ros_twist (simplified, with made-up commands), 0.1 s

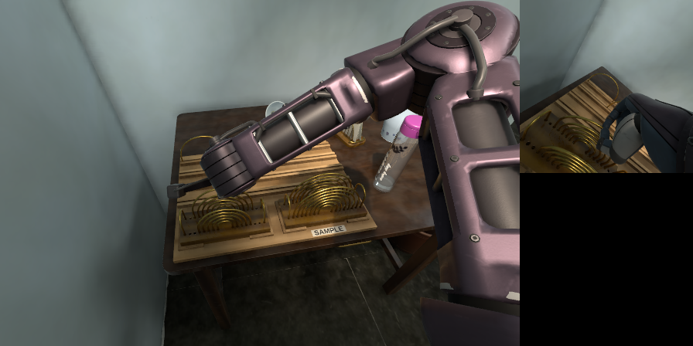R 469 -3 859, 8 6 -99, 100 0 8, 0, tips 15 32 90, 16 42 91, 6 38 53, -8 35 47, -18 35 43. Base. Head -12 46. Camera 130 -18 1245, 68 -14 -72, -20 -98 0

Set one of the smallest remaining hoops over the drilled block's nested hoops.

twist: {linear: {x: 0.000, y: 0.000, z: -0.013}, angular: {x: 0.00, y: 0.00, z: 0.00}}
gripper: {position: 0.000}
thumb: {thumb_x: 0.000, thumb_y: 0.000, thumb_z: 0.000}
index: {index_x: 0.000, index_y: 0.000, index_z: 0.000}
middle: {middle_x: 0.000, middle_y: 0.000, middle_z: 0.000}
ring: {ring_x: 0.000, ring_y: 0.000, ring_z: 0.000}
little: {little_x: 0.000, little_y: 0.000, little_z: 0.000}
cmd_vel: {linear: {x: 0.000, y: 0.000}, angular: {z: 0.00}}
head: {pan: 0.00, tilt: 0.00}
